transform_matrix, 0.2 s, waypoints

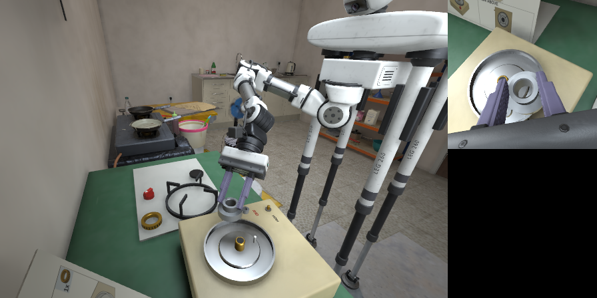R 747 136 167, 60 46 -65, 61 -79 1, 36. Base. Camera 937 440 471, -43 -79 -44, -88 47 3
matrix: 0.507 0.615 0.604 0.747 0.409 -0.789 0.459 0.136 0.759 0.014 -0.651 0.167; gripper: 0.036
base: 0.000 0.000 0.000

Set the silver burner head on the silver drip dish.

matrix: 0.433 0.736 0.520 0.753 0.487 -0.676 0.553 0.176 0.759 0.014 -0.651 0.159; gripper: 0.026
